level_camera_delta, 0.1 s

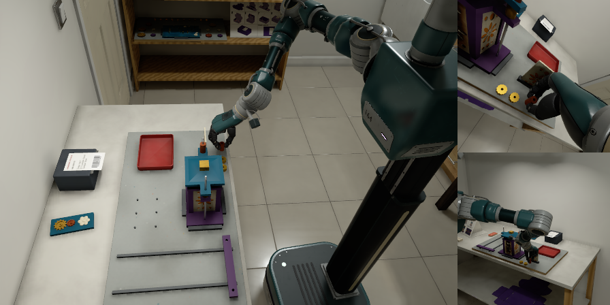R 30 850 872, 1 100 0, -100 1 -9, 10, tips 15 34 124, 24 59 126, 6 59 125, -10 43 56, -22 42 51. Base. Camera 916, 4 71 70, 100 -6 0

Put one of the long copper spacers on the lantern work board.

R500511500500500500490t502510497i498493498m500496499r500500500l500500500 B500500500
